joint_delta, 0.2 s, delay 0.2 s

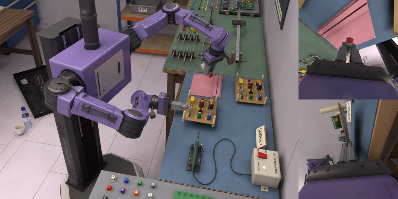R joints 76 -8 62 105 -61 129 148, 413 156 839, 96 27 -3, 0 -13 -99, 2. L joints 131 73 51 106 -34 -127 -133, 425 409 896, -22 11 -97, -44 -90 0, 17. Torso joints 638. Base. Camera 835 -920 1748, -39 70 -60, 87 49 -1

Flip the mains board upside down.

R633471507547584546197498 L500501500501500500501483
